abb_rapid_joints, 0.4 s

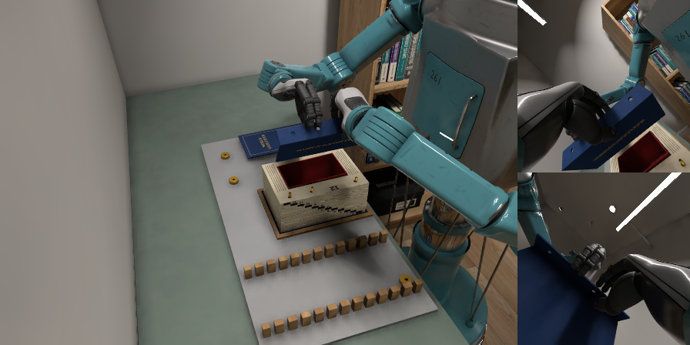R joints 46 16 -32 87 118 -56 -66, 479 42 287, 1 87 -50, 1 50 87, 20, tips 15 29 124, 23 65 126, 7 64 126. L joints 58 41 -43 105 117 -63 -46, 419 60 285, -5 -56 -83, 4 83 -56, 29, tips 15 -25 124, 24 -69 126, 6 -69 125. Torso joints 358. Base. Camera 756 698 748, -18 -75 -64, -96 28 -5
T_ROB_R: MoveAbsJ [45.9,16.2,-32.3,87.4,117.7,-56.3,-65.9], vmax, fine, tool0;
T_ROB_R: g_MoveTo 20.2;
T_ROB_R: Set_thumb [15.5,29.0,124.4];
T_ROB_R: Set_index [23.4,64.5,125.7];
T_ROB_R: Set_middle [6.5,63.9,125.6];
T_ROB_L: MoveAbsJ [57.9,41.1,-42.6,105.2,117.3,-63.5,-46.3], vmax, fine, tool0;
T_ROB_L: g_MoveTo 29.3;
T_ROB_L: Set_thumb [15.2,-24.7,124.3];
T_ROB_L: Set_index [23.5,-69.0,125.6];
T_ROB_L: Set_middle [6.2,-68.9,125.4];
Set_torso [358.4];
Set_base [0.0,0.0,0.0];

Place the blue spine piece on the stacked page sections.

T_ROB_R: MoveAbsJ [46.5,20.8,-29.8,91.0,118.8,-57.9,-61.9], vmax, fine, tool0;
T_ROB_R: g_MoveTo 20.0;
T_ROB_R: Set_thumb [15.6,29.1,124.0];
T_ROB_R: Set_index [23.3,64.4,125.7];
T_ROB_R: Set_middle [7.1,64.1,125.2];
T_ROB_L: MoveAbsJ [57.9,41.1,-42.6,105.3,117.3,-63.4,-46.2], vmax, fine, tool0;
T_ROB_L: g_MoveTo 14.8;
T_ROB_L: Set_thumb [16.4,-43.4,119.2];
T_ROB_L: Set_index [22.5,-59.3,123.4];
T_ROB_L: Set_middle [5.9,-59.0,121.4];
